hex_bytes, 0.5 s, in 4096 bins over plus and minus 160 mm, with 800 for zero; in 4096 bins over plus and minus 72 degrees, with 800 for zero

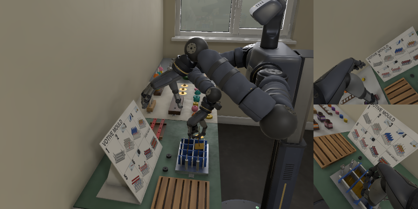R 190 690 1131, 15 98 -14, -98 12 -17, 0, tips 18 37 106, 19 52 108, 7 44 65, -10 42 57, -22 42 52. L 18 387 860, 0 100 0, 98 0 -17, 96, tips 15 12 123, 21 -106 124, 4 -106 125, -13 -107 122, -28 -104 102. Base. Camera 813, 0 41 91, 100 1 0

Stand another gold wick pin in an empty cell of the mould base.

80C85785F80B7F8805FFF800800800800800800800800800800800800800800800800800800800800800000800800800800800800800800800800800800800800800800800800
